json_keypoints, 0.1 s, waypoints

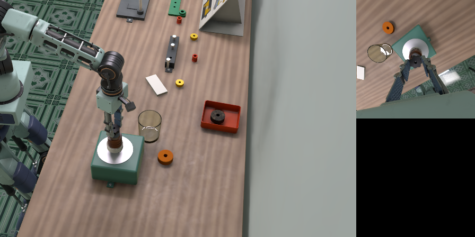R 469 -210 1110, 0 0 -100, -44 -90 0, 37. Base. Camera 617 -1240 2388, 4 65 -76, 100 2 7
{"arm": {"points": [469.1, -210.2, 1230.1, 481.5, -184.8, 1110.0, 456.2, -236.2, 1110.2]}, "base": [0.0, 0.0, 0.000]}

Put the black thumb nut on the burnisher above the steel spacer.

{"arm": {"points": [468.7, -210.4, 1221.1, 479.6, -189.0, 1101.1, 458.1, -232.0, 1101.1]}, "base": [-0.1, 0.1, 0.000]}
